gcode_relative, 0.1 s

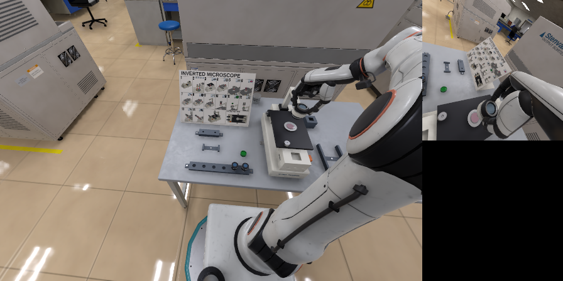R 546 -178 1001, 1 0 -100, 71 70 0, 29, tips 21 32 176, 22 100 178, 9 64 89, -14 60 80, -31 59 72. Base. Camera 15 162 1435, 59 5 -80, 9 -100 0

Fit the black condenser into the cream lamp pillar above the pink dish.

G91 G1 X-0.5 Y0.3 Z-1.7 A0.0 B0.0 C0.0 S13.6
